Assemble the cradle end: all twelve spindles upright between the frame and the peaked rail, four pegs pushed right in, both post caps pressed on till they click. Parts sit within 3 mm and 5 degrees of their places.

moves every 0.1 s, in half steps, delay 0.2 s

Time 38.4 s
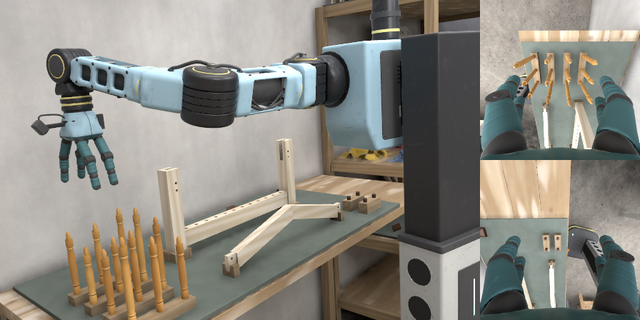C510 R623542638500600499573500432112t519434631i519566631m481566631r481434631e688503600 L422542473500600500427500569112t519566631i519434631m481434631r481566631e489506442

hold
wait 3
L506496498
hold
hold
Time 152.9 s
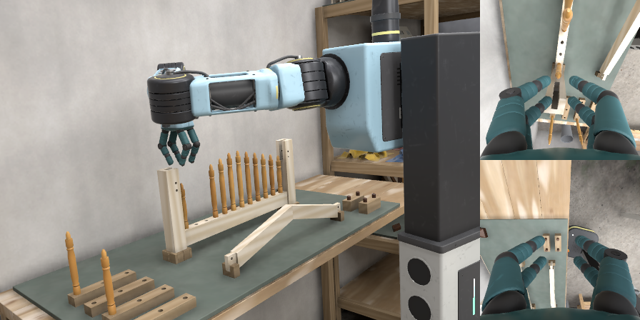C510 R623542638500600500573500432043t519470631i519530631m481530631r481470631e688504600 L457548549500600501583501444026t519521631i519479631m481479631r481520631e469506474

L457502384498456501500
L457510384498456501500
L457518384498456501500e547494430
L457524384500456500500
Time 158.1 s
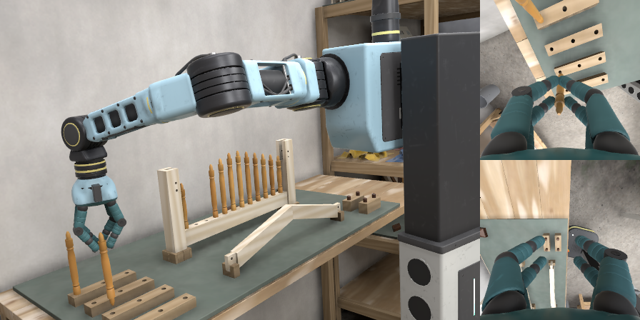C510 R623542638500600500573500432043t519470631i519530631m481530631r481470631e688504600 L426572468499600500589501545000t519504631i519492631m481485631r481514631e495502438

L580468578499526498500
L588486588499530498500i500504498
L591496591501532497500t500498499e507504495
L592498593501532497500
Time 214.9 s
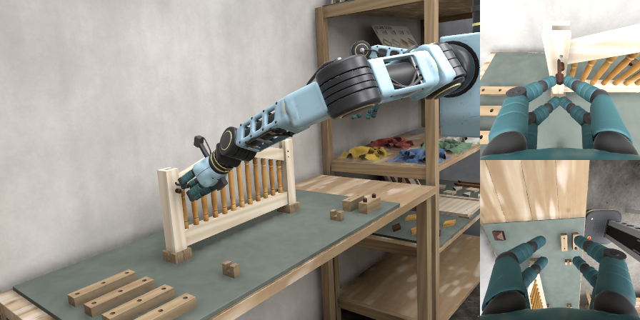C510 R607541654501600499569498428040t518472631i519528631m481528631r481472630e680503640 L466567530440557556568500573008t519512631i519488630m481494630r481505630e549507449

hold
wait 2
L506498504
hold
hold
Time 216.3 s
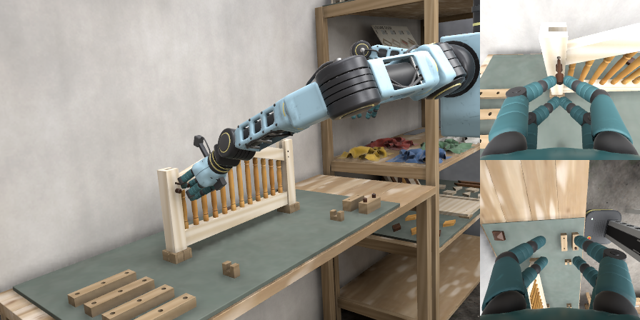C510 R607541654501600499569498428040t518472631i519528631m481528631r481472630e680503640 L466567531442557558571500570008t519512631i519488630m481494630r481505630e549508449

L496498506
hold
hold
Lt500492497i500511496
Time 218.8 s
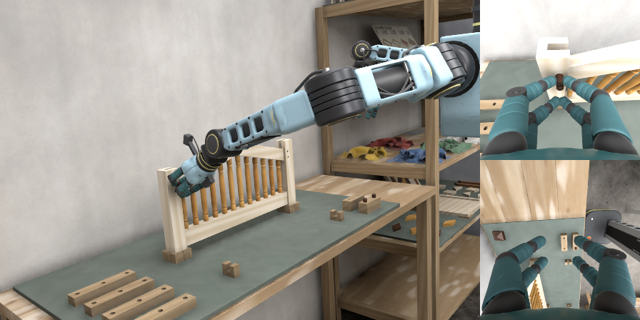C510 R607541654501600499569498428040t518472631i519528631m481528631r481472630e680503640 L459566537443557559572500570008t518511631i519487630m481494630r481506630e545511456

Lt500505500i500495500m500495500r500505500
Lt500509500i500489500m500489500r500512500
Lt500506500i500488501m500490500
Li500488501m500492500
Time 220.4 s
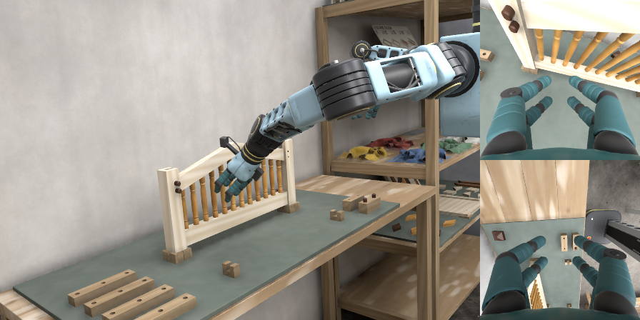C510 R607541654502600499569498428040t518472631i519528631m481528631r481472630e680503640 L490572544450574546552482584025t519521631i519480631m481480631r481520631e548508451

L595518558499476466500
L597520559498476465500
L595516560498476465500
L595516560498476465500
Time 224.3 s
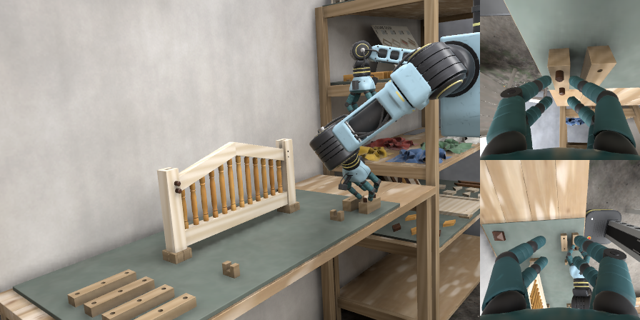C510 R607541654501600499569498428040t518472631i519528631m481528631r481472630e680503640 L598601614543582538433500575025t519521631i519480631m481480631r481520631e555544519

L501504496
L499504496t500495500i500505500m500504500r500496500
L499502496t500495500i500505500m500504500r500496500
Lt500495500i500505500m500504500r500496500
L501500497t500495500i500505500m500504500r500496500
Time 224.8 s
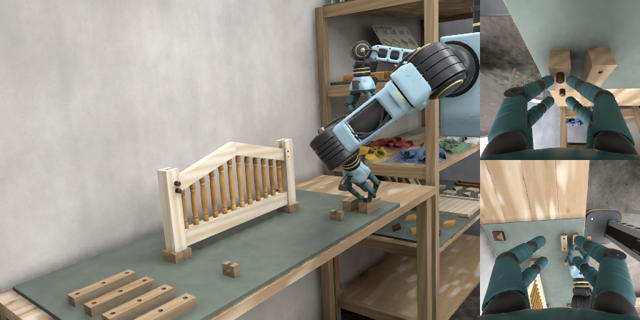C510 R607541654501600499569498428040t518472631i519528631m481528631r481472630e680503640 L598601614543582538433500575015t519516631i519484631m481484631r481516631e555544519

Lt500500499i500500499m500504501r500496501
Lt500501499i500500499m500504500r500496500
Lm500504500r500495500
Lm500505500r500495500
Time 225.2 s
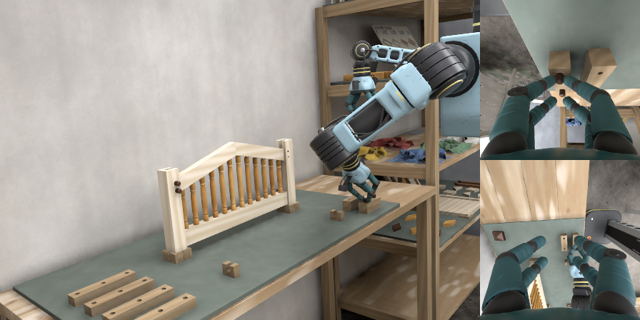C510 R607541654501600499569498428040t518472631i519528631m481528631r481472630e680503640 L597602614543582538433500575010t518513632i519486632m481488631r481512631e555544519

Lm500505500r500495500
Lm500501500r500499500
Lt500497499i500506498m500504497r500495497
Lt500494498i500511496m500509495r500490495
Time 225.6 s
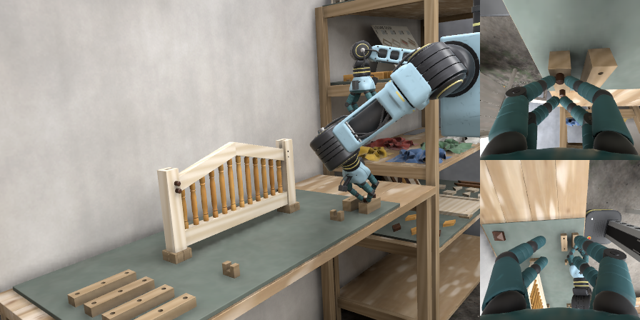C510 R607541654501600499569498428040t518472631i519528631m481528631r481472630e680503640 L598602614543582538433500575012t519514631i519486631m481493631r481507632e555544519

Lt500492497i500513495m500512494r500488494
Lm500511495
Lt500492497
L501500497
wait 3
L501498497
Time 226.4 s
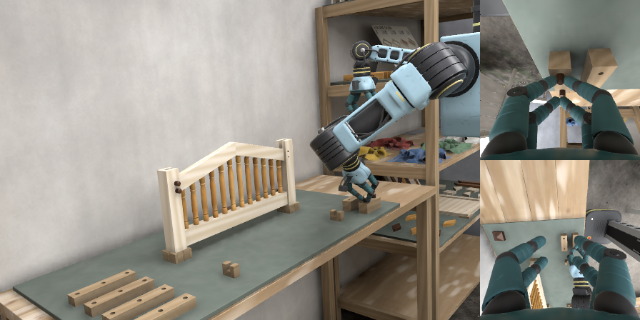C510 R607541654501600499569498428040t518472631i519528631m481528631r481472630e680503640 L598602614543582538433500575008t519512630i519488630m481494630r481505630e556544519

L501496497
hold
L499494498
L499494498
L501492497
L501492497
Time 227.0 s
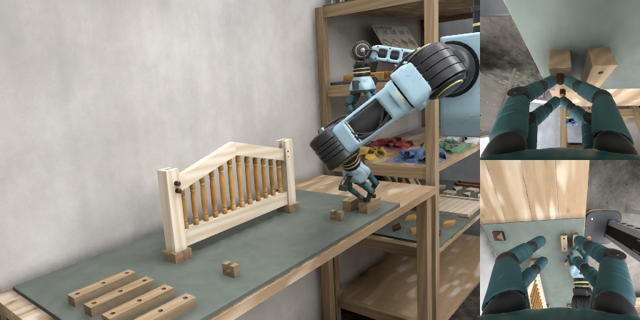C510 R607541654501600499569498428040t518472631i519528631m481528631r481472630e680503640 L598601614543582538433500575008t519512630i519488630m481494630r481505630e555544519

L501490496
L499484496
L499478498
L501460497
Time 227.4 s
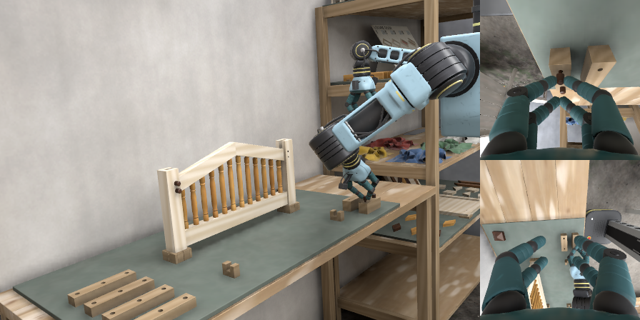C510 R607541654501600499569498428040t518472631i519528631m481528631r481472630e680503640 L598600614543582538433500575008t519512630i519488630m481494630r481505630e555544519

L501442497
L495434498500504506500
L489436498500508513500
L479452501502516523500
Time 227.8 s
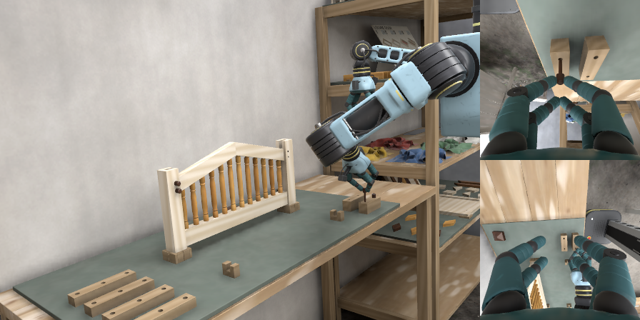C510 R607541654501600499569498428040t518472631i519528631m481528631r481472630e680503640 L597592614542582538433500575008t519512630i519488630m481494630r481505630e553542519

L473470501500520530500
L471484502499524534500
L468488501500524536500
L468488501500526536500
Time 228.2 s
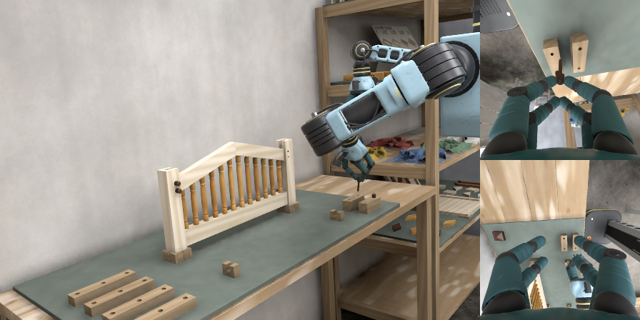C510 R607541654501600499569498428040t518472631i519528631m481528631r481472630e680503640 L593584614533588535442490581008t519512630i519488630m481494630r481505630e551536521

L468488501500524536500
L468488501500524536500
L468486501501524538500
L468488499501524538500
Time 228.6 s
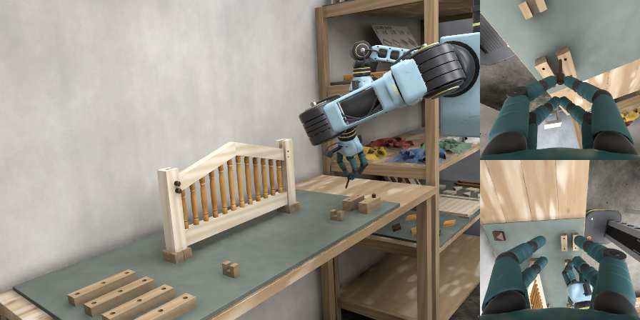C510 R607541654501600499569498428040t518472631i519528631m481528631r481472630e680503641 L587583614518593531459479589008t519512630i519488630m481494630r481505630e550530525

L468488499500524536500
L468488501500524536500
L468488501500524536500
L470488500501524538500
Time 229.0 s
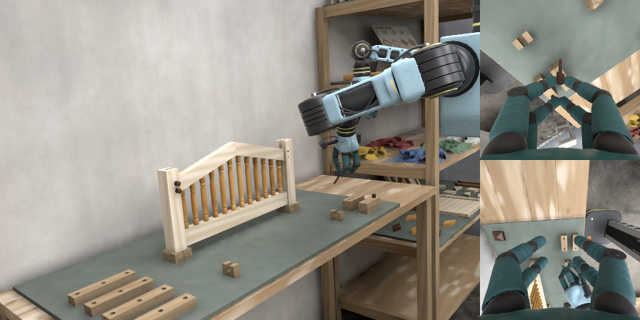C510 R607541654501600499569498428040t518472631i519528631m481528631r481472630e680503641 L581581615501596529479471593008t519512630i519488630m481494630r481505630e550525528

L470488498503524537500
L470490498500524536500
L468490499500524536500
L468490499500524536500
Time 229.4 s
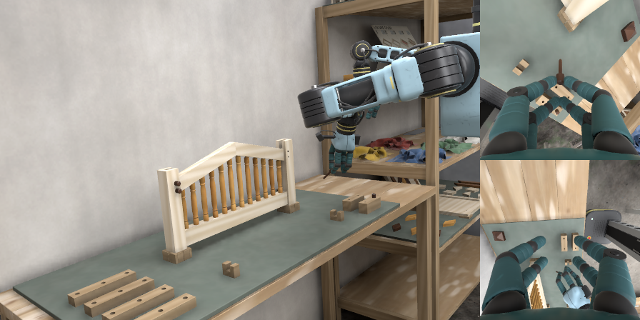C510 R607541654501600499569498428040t518472631i519528631m481528631r481472630e680503641 L574579615483594531500468595008t519512630i519488630m481494630r481505630e549521530

L468490499500524536500
L468488499500524536500
L468488499502526535500
L468490499502526535500
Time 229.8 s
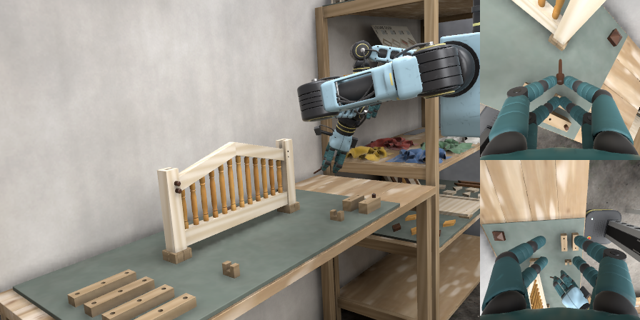C510 R607541654501600499569498428040t518472631i519528631m481528631r481472630e680503641 L568577616468588535522471593008t519512630i519488630m481494630r481505630e549517530

L468490499501524538500
L467490497501524538500
L468490499500524536500
L468490499502524535500
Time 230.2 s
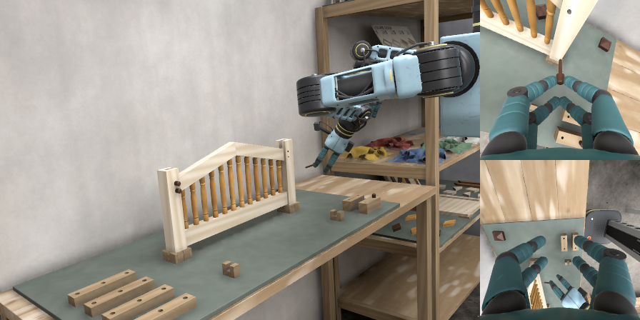C510 R607541654501600499569498428040t518472631i519528631m481528631r481472630e680503641 L562575616454579542543478588008t519512630i519488630m481494630r481505630e548514530

L468490499502524535500
L467490497502524535500
L468492499501522534500
L466494506501516527500
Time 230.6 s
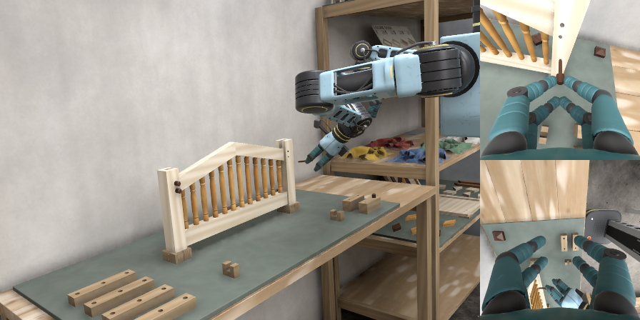C510 R607541654501600499569498428040t518472631i519528631m481528631r481472630e680503641 L555573616445567550559490580008t519512630i519488630m481494630r481505630e546512528

L470496511500510519500
L479496512
hold
L498498501500502500500
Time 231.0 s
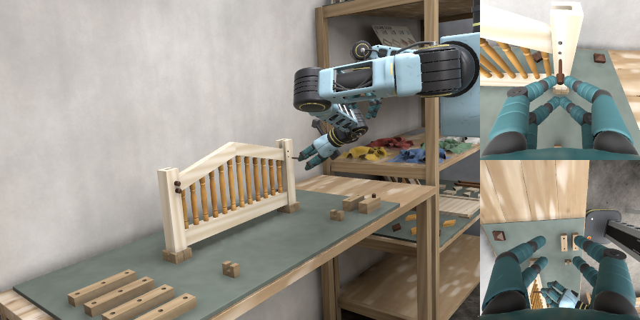C510 R607541654501600499569498428040t518472631i519528631m481528631r481472630e680503641 L549572618440558556568500574008t519512630i519488630m481494630r481505630e546510527

L501498497
hold
hold
L497498499
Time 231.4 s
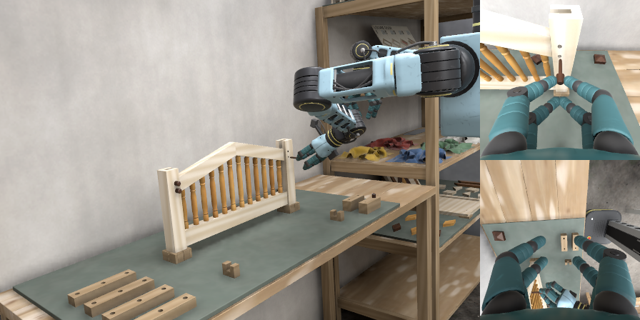C510 R607541654501600499569498428040t518472631i519528631m481528631r481472630e680503641 L549572619440557556568500573008t519512630i519488630m481494630r481505630e546510527

L494496500
L492496503
L491498503
L491498505501500502500e505496509
L489498506
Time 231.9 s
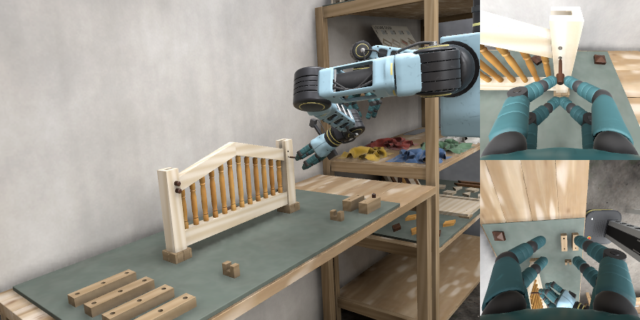C510 R607541654501600499569498428040t518472631i519528631m481528631r481472630e680503641 L548572619440558556568500573008t519512630i519488630m481494630r481505630e545510527

L493498505
hold
hold
hold
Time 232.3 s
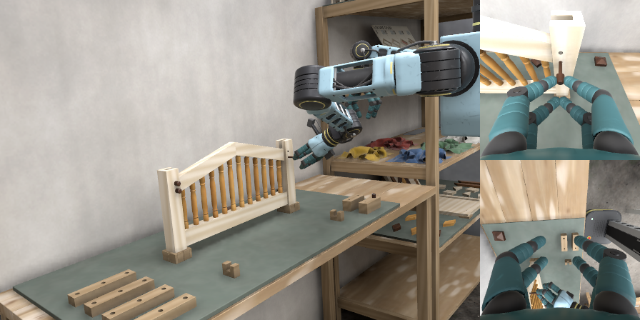C510 R607541654501600499569498428040t518472631i519528631m481528631r481472630e680502641 L546572621440557556568500573008t518512630i519488630m481494630r481505630e546509528

L496500501
L492500507
L491500510
L489498510
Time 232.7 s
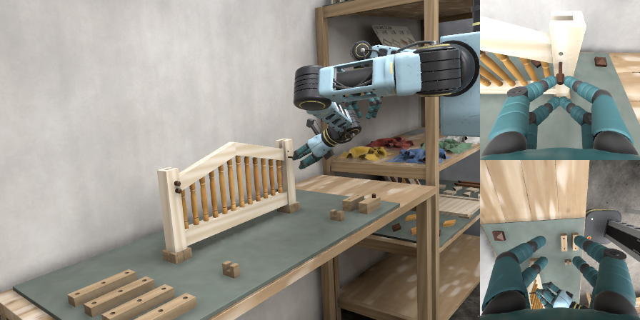C510 R607541654501600499569498428040t518472631i519528631m481528631r481472630e680502641 L545572621440557556568500573008t519512630i519488630m481494630r481505630e546509528

L487498511
L485498512
L483498512
L485498512
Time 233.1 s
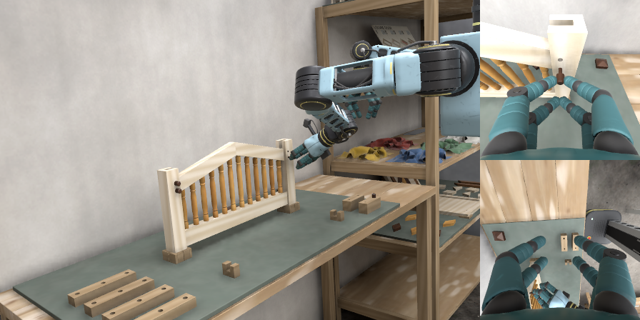C510 R607541654501600499569498428040t518472631i519528631m481528631r481472630e680502641 L543572623440557556568500573008t519512630i519488630m481494630r481505630e547509529

hold
L499498498
hold
hold
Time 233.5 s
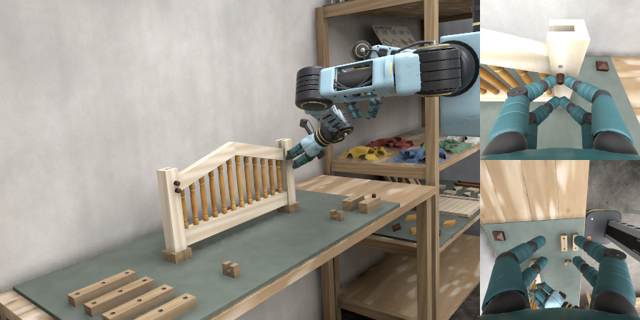C510 R607541654501600499569498428040t518472631i519528631m481528631r481472630e680502641 L541572626440557556568500573008t519512630i519488630m481494630r481505630e547510529

hold
Lt500494498i500508497m500508496r500492496
Lt500498499i500503499m500503499r500497499
Lt500501500i500499500m500499500r500501500
Lt500503500i500497500m500497500r500503500
Lt500505500i500495500m500495500r500505500
Lt500509500i500492500m500489500r500512500
Lt500510500i500495500
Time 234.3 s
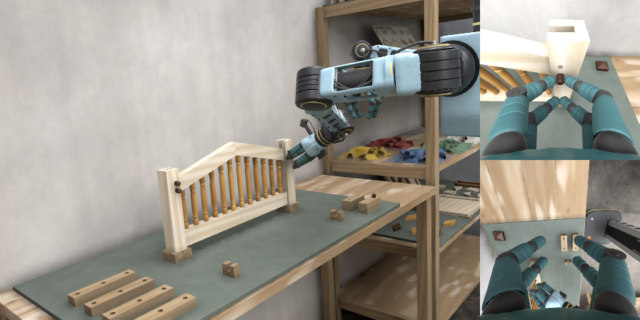C510 R607541654501600499569498428040t518472631i519528631m481528631r481472630e680502641 L541572625440557556568500573011t518514630i519486631m481492630r481507631e547510529

Lt500508500m500492500r500508500
L504498494t500505501
L526498476
L546500456501498497500t500497500
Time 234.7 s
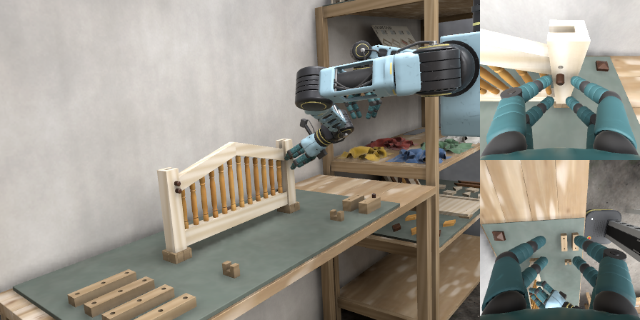C510 R607541654501600499569498428040t518472631i519528631m481528631r481472630e680502641 L541572625440557556568500573027t518524630i519480631m481482631r481518631e547510529

L561502455500492487500t500494500r500501500
L563506469500484475500
L557510488499478466500
L552512498498476465500
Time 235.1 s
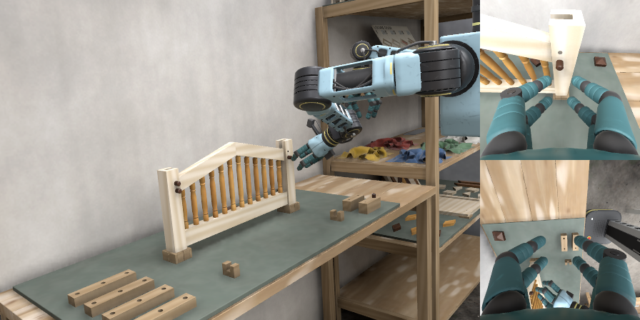C510 R607541654501600499569498428040t518472631i519528631m481528631r481472630e680502641 L548572620441558556567498574027t518523631i519480631m481480631r481520631e546510527

L546510503500474464500
L546510503499474462500
L544508504499476462500
L544508504499476462500
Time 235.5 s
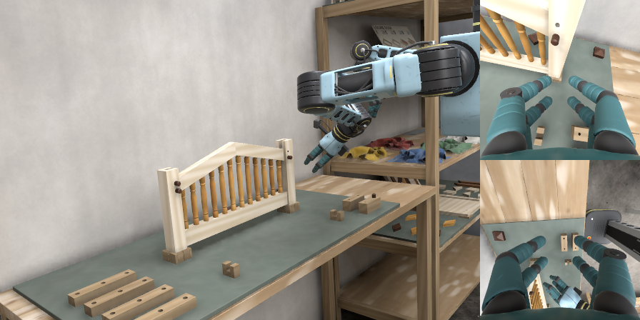C510 R607541654501600499569498428040t518472631i519528631m481528631r481472630e680502641 L557574619447570547554486583024t518520631i519480631m481480631r481520631e548513530

L544510504499476462500
L544510504499474462500
L543510502499476462500
L543510502500476464500
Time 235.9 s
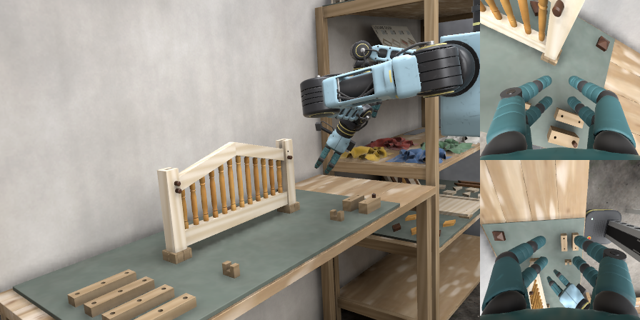C510 R607541654501600499569498428040t518472631i519528631m481528631r481472630e680502641 L566576620458582539535475590024t518520631i519480631m481480631r481520631e551516533

L541512502500476464500
L544510504499474462500
L544510504501474461500
L543510502501476461500
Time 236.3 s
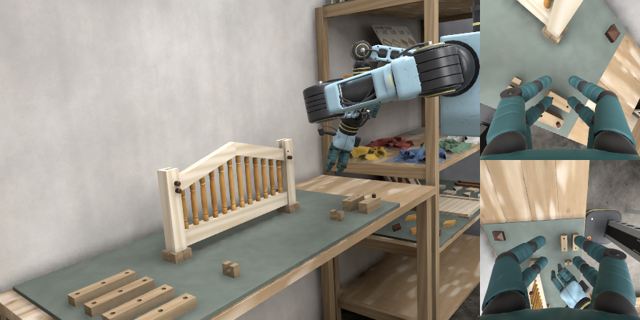C510 R607541654501600499569498428040t518472631i519528631m481528631r481472630e680502641 L574579621473590533514470594024t518520631i519480631m481480631r481520631e553519535

L541512502500476464500
L541512502500476464500
L541510502499476462500
L543512502499476462500
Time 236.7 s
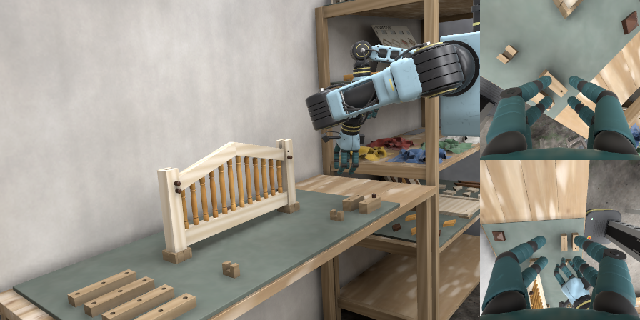C510 R607541654501600499569498428040t518472631i519528631m481528631r481472630e680502641 L582581622490595530491469595024t518520631i519480631m481480631r481520631e555524536

L543510502501474461500
L543510502502474463500
L540512501500474464500
L541512502499476462500
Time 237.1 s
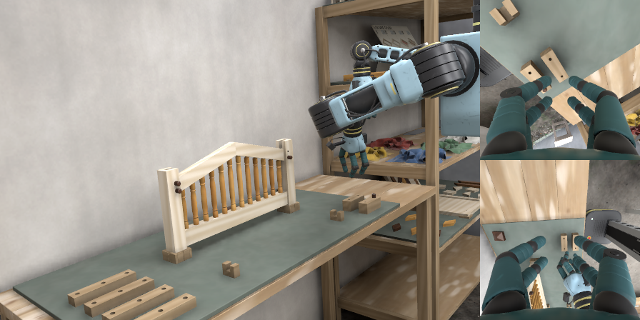C510 R608541654501600499569498428040t518472631i519528631m481528631r481472630e680502641 L590583623508595529470474592024t518520631i519480631m481480631r481520631e557528535

L541512502499476462500
L543512502501476461500
L543512502501476461500
L540518501500476464500
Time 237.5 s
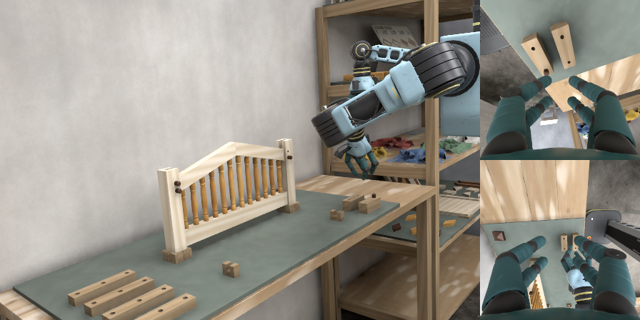C510 R608541654501600499569498428040t518472631i519528631m481528631r481472630e680502641 L598585624525591532450484585024t518520631i519480631m481480631r481520631e559534534

L534536499500480470500
L525558498501486478500
L514568497502492489500
L506562498
